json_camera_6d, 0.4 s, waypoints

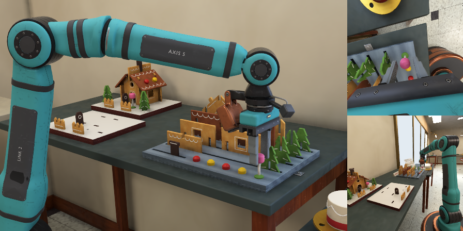R 212 101 1117, 4 96 26, -66 22 -72, 42. Camera 474, -4 -96 -27
{"arm": {"position": [0.212, 0.101, 1.117], "rotation": [0.749, 0.145, -0.647, -0.662, 0.223, -0.716], "gripper": 0.042}}

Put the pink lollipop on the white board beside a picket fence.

{"arm": {"position": [0.212, 0.105, 1.118], "rotation": [0.749, 0.144, -0.647, -0.662, 0.223, -0.716], "gripper": 0.024}}
